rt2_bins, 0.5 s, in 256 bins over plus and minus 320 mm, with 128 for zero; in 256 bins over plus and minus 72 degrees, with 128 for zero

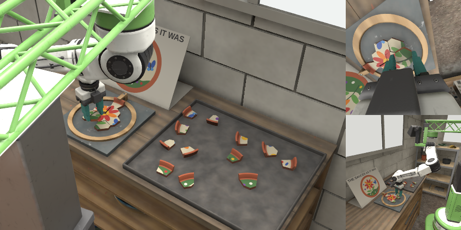R 582 284 933, 0 0 -100, -88 47 0, 46. Base. Camera -504 -438 1970, 72 27 -63, 36 -93 1

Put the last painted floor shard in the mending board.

0 125 138 115 128 128 130 157 128 128 128
